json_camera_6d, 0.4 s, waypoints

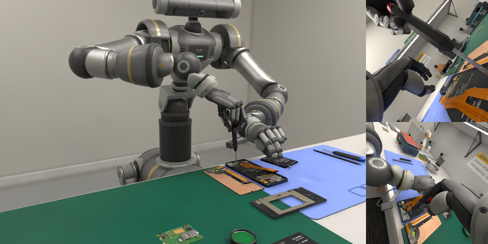R 132 15 753, 17 95 27, 92 -5 -40, 3, tips 14 31 104, 21 47 106, 5 46 105, -8 35 49, -18 34 45. L 226 87 695, 30 73 -61, 14 60 79, 19, tips 13 -24 104, 20 -55 105, 6 -55 105, -8 -34 56, -18 -32 50. Camera 298, 0 -97 -23
{"right": {"position": [0.132, 0.015, 0.753], "rotation": [0.364, -0.311, 0.878, 0.916, -0.050, -0.397], "gripper": 0.003, "thumb": [0.014, 0.031, 0.104], "index": [0.021, 0.047, 0.106], "middle": [0.005, 0.046, 0.105], "ring": [-0.008, 0.035, 0.049], "little": [-0.018, 0.034, 0.045]}, "left": {"position": [0.226, 0.087, 0.695], "rotation": [-0.942, 0.326, -0.078, 0.143, 0.601, 0.786], "gripper": 0.019, "thumb": [0.013, -0.024, 0.104], "index": [0.020, -0.055, 0.105], "middle": [0.006, -0.055, 0.105], "ring": [-0.008, -0.034, 0.056], "little": [-0.018, -0.032, 0.050]}}

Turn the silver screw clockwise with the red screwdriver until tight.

{"right": {"position": [0.131, 0.016, 0.754], "rotation": [0.522, -0.312, 0.794, 0.830, -0.031, -0.557], "gripper": 0.000, "thumb": [0.014, 0.038, 0.102], "index": [0.020, 0.042, 0.104], "middle": [0.005, 0.043, 0.103], "ring": [-0.008, 0.035, 0.049], "little": [-0.018, 0.034, 0.045]}, "left": {"position": [0.226, 0.087, 0.695], "rotation": [-0.942, 0.326, -0.078, 0.143, 0.601, 0.786], "gripper": 0.019, "thumb": [0.013, -0.023, 0.104], "index": [0.021, -0.055, 0.105], "middle": [0.006, -0.055, 0.105], "ring": [-0.008, -0.034, 0.055], "little": [-0.018, -0.032, 0.050]}}
